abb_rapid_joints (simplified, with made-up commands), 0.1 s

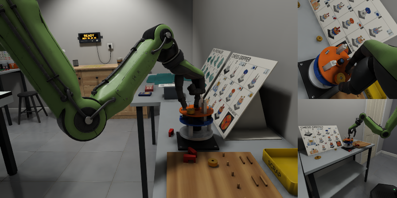R joints 15 11 115 -94 4, 524 -238 155, -2 -14 -99, 99 -10 0, 19, tips 15 23 125, 15 71 126, 7 43 74, -10 40 66. Torso joints 765. Base. Camera 55 -676 352, 56 78 -27, 81 -59 -5
MoveAbsJ [15.0,10.6,114.9,-93.7,3.9], v10, fine, tool0;
g_MoveTo 19.0;
Set_thumb [14.7,23.1,124.7];
Set_index [15.2,70.9,125.8];
Set_middle [6.7,43.4,74.0];
Set_ring [-10.0,40.2,65.6];
Set_torso [765.0];
Set_base [0.0,0.0,0.0];

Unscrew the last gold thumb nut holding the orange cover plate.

MoveAbsJ [14.1,10.6,114.0,-91.8,3.7], v80, fine, tool0;
Set_thumb [14.9,23.7,124.7];
Set_index [15.2,70.6,125.7];
Set_middle [6.7,43.5,73.6];
Set_ring [-10.0,40.3,65.4];
Set_base [-0.1,0.0,0.0];
